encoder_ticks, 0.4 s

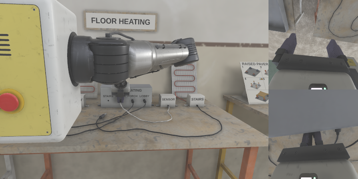R joints 97 54 -115 115 -120 60 -108, 534 -266 60, 43 0 -90, 0 -100 0, 11. L joints -8 120 23 123 122 -84 40, 363 364 318, 0 0 -100, 0 -100 0, 94. Torso joints 303. Base. Camera -403 -261 342, 97 -8 -23, -8 -100 2
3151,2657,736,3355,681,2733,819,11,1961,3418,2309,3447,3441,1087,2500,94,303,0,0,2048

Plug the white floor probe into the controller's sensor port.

3152,2657,735,3356,683,2735,819,26,1960,3418,2309,3447,3441,1087,2500,94,303,0,0,2048
